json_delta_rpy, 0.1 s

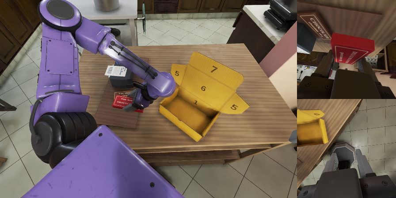R 378 -165 1171, 20 0 -98, 0 -100 0, 46. L 298 318 943, -32 60 -73, -88 -48 0, 60. Base. Head 40 56. Camera 106 45 1452, 43 36 -83, 64 -77 0

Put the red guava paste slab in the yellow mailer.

{"left": {"position": {"x": 15.4, "y": -17.9, "z": 0.0}, "rotation": {"roll": -0.2, "pitch": -0.2, "yaw": -2.7}, "grip": 0.59}}
